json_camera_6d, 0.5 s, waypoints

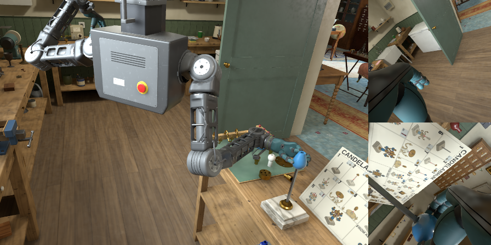R 443 150 1054, 12 34 -93, 99 4 14, 44, tips 15 16 124, 24 75 125, 6 74 126, -10 43 56. L -467 -480 1498, -6 89 46, -44 39 -81, 96, tips 15 12 123, 21 -106 124, 4 -106 125, -13 -107 122. Base. Camera 861, 6 -89 -46
{"right": {"position": [0.443, 0.150, 1.054], "rotation": [-0.088, 0.940, 0.329, 0.989, 0.044, 0.138], "gripper": 0.044, "thumb": [0.015, 0.016, 0.124], "index": [0.024, 0.075, 0.125], "middle": [0.006, 0.074, 0.126], "ring": [-0.010, 0.043, 0.056]}, "left": {"position": [-0.467, -0.480, 1.498], "rotation": [0.895, 0.253, -0.367, -0.441, 0.387, -0.810], "gripper": 0.096, "thumb": [0.015, 0.012, 0.123], "index": [0.021, -0.106, 0.124], "middle": [0.004, -0.106, 0.125], "ring": [-0.013, -0.107, 0.122]}, "base": [0.000, 0.000, 0.000]}

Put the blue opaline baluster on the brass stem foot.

{"right": {"position": [0.436, 0.250, 1.106], "rotation": [-0.088, 0.940, 0.329, 0.989, 0.044, 0.139], "gripper": 0.029, "thumb": [0.016, 0.036, 0.121], "index": [0.023, 0.066, 0.124], "middle": [0.006, 0.065, 0.123], "ring": [-0.010, 0.043, 0.056]}, "left": {"position": [-0.467, -0.480, 1.498], "rotation": [0.895, 0.253, -0.366, -0.441, 0.387, -0.810], "gripper": 0.096, "thumb": [0.015, 0.012, 0.123], "index": [0.021, -0.106, 0.124], "middle": [0.004, -0.106, 0.125], "ring": [-0.013, -0.107, 0.122]}, "base": [0.000, 0.000, 0.000]}
